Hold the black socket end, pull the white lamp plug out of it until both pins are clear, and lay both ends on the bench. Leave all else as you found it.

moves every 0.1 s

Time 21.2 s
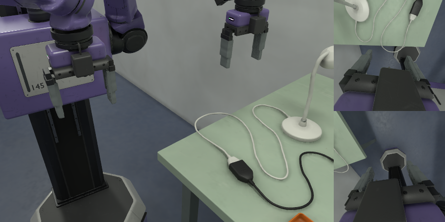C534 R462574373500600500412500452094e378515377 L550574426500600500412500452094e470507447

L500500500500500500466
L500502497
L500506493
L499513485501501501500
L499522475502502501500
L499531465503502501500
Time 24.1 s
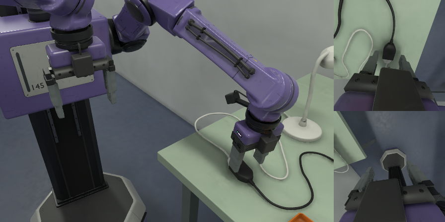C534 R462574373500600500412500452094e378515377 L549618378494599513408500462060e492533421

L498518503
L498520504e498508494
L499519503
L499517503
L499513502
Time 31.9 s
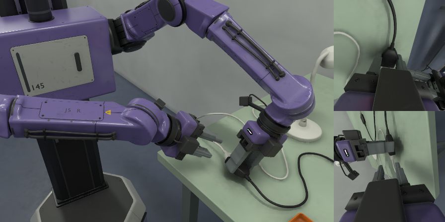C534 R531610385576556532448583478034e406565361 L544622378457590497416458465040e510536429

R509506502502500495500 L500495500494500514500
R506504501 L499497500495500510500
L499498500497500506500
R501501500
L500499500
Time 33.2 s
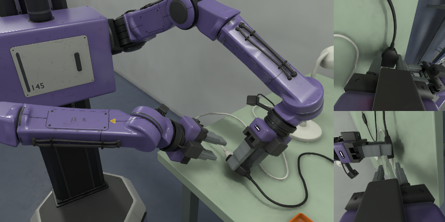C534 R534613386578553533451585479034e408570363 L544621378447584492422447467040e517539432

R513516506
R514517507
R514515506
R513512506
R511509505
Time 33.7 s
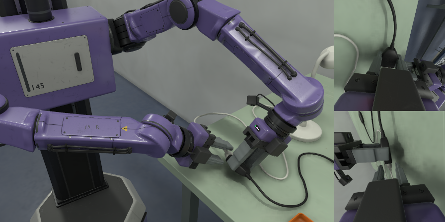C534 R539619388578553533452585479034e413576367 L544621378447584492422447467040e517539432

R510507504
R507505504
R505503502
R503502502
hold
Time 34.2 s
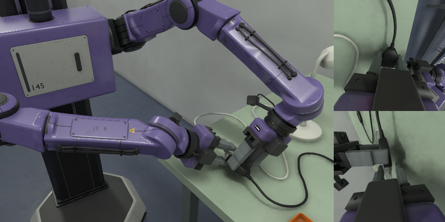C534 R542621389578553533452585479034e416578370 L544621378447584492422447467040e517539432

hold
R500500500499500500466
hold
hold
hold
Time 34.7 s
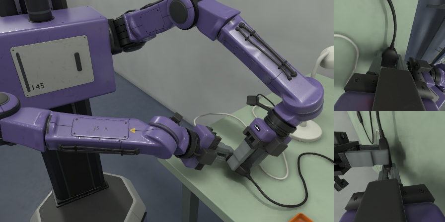C534 R542621389578553533452585479013e416578370 L544621378446584492422447468041e517539432

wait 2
R499499501
R498499502 L500499499
R497500505 L500499498
R496500507 L501500497
R495500511 L502500496
R494500515 L503500495
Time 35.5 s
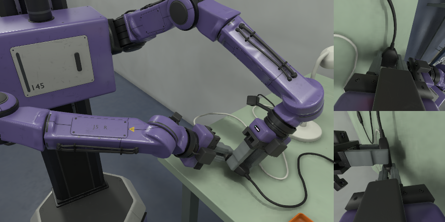C534 R541621390579553531452585479013e415577370 L544621378446584494422447468040e517540432

R492499520
R490499524e495486495 L504499494
R489500523e497483495 L502499496500499498500
R490501519500500502500 L500500499501500497500
R491502517499500504500 L499502500504500492500
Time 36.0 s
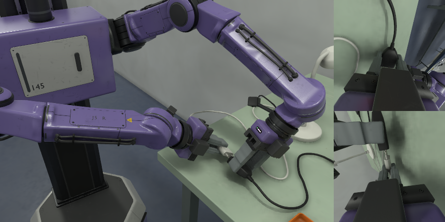C534 R538621398578553532451585478013e414572368 L545621376448585493421449467040e517541432

R492502513498500507500 L500504500506500487500
R492503509496500509500 L500505500508500482500e469487483
R492503507496500511500 L501506500509500479500e463487480
R492503505495500512500 L501506500509500477500
R492503504495500512500 L502506500510500476500
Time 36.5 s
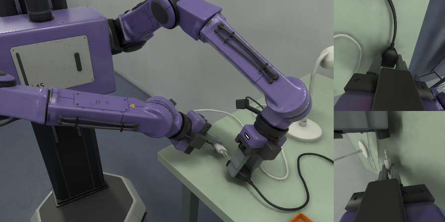C534 R535622401571564530441577475013e416564371 L545624376470595502411473463040e506536426

R493504504495500512500 L502506500510500477500
R493504503496500511500 L502506500509500479500
R495506502497500509500 L501506500507500483500
R497507502498500506500 L500508500505500488500
R498507502 L500507500
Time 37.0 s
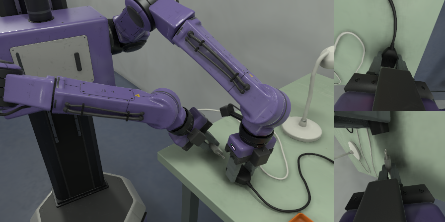C534 R533624402563573527432568472013e419561375 L546626376492599512408497461040e493535420

R499506501 L500507500
L500504500
hold
R500501500
hold
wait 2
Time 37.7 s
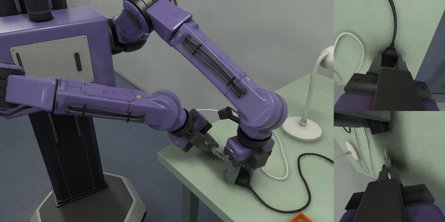C534 R533626402562574526432567471013e419561375 L546628376495599513408500461040e492536419

R500500500500500500510 L500501500500500500521
R500500500500500500506
hold
hold
R499501499 L500499500
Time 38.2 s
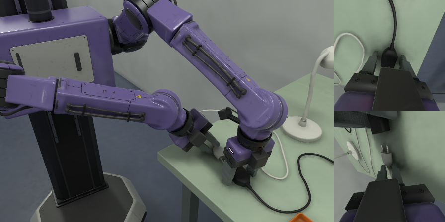C534 R533625403562574527432567471018e419561375 L546628376495599513408500461061e492536419

R497501498 L500497500
R494500497 L500493500
R489499495 L500484499
R484498493 L500474498
R480494492 L501461497
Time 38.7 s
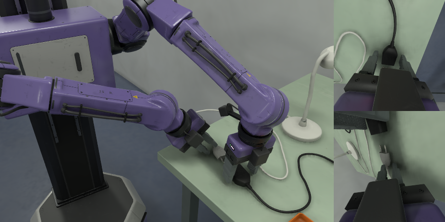C534 R531625401562574526432567471019e417560373 L546624376495599513408500461061e492535420

R478488491500500500537 L501451497e495484509
R479476492 L501445497e495483510
R480464492 L501446497e496485510
R481455492500500501500 L501455498
R483450493e479468495 L501468499
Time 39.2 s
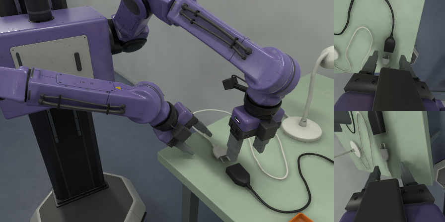C534 R523616398562574526432567471056e410551368 L546605375495599513408500461061e490529424

R487455495e483474497 L501481500
R491466496
R495479498 L500496500
hold
R499496500
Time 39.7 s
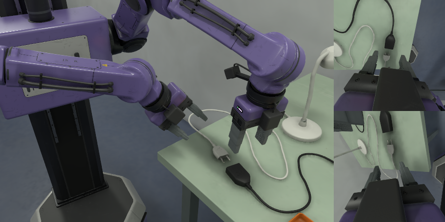C534 R519604396562574526431567471056e405544367 L546600375495599513408500461061e490527425

hold
hold
hold
hold
hold
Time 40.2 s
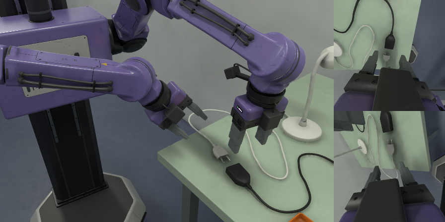C534 R519603396562574526431567471056e405544367 L546600375495599513408500461061e490527425

hold
hold
hold
hold
hold
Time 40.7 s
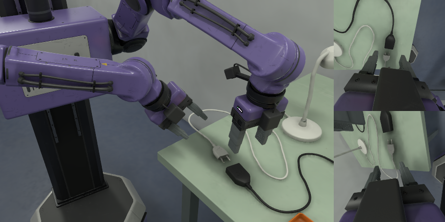C534 R519603396562574526431567471056e405544367 L546600375495599513408500461061e490528425

done
